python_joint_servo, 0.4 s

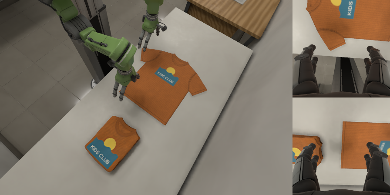R joints 10 -39 73 83 111 159 10, 384 -251 1000, 0 0 -100, 0 100 0, 126, tips 18 -74 147, 18 74 147, -18 74 147, -18 -74 147. L joints -29 -56 82 86 120 147 -120, 312 69 999, 0 0 -100, 0 -100 0, 126, tips 18 74 147, 18 -74 147, -18 -74 147, -18 74 147. Torso joints 811. Base. Camera 591 -480 1622, -14 35 -93, 84 54 8
right.servo_j([0.182, -0.678, 1.273, 1.441, 1.933, 2.768, 0.179])
right.gripper.move(0.126)
right.move_thumb(0.018, -0.074, 0.147)
right.move_index(0.018, 0.074, 0.147)
right.move_middle(-0.018, 0.074, 0.147)
right.move_ring(-0.018, -0.074, 0.147)
left.servo_j([-0.514, -0.970, 1.432, 1.500, 2.099, 2.573, -2.099])
left.gripper.move(0.126)
left.move_thumb(0.018, 0.074, 0.147)
left.move_index(0.018, -0.074, 0.147)
left.move_middle(-0.018, -0.074, 0.147)
left.move_ring(-0.018, 0.074, 0.147)
torso.move(0.811)
base.move(0.000, 0.000, 0.000)

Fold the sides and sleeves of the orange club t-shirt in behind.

right.servo_j([0.186, -0.704, 1.280, 1.464, 1.933, 2.769, 0.175])
left.servo_j([-0.526, -0.991, 1.430, 1.527, 2.097, 2.573, -2.089])
base.move(0.024, 0.009, -0.069)
